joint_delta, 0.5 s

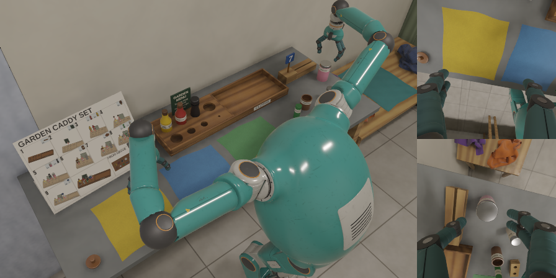R joints 80 116 -72 72 -67 85 -30, 359 -685 967, 0 -1 -100, -99 -13 0, 71, tips 0 -45 145, 12 44 146, -12 44 147. L joints 118 118 -77 126 -67 96 -54, 341 393 1024, 1 0 -100, 0 -100 0, 126, tips 0 75 145, 12 -74 147, -12 -74 147. Torso joints 413. Base. Camera -344 790 2074, 48 -47 -74, -70 -71 0

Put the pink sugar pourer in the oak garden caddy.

R482499479515514460501501t500500500i500500500m500500500 B500500500
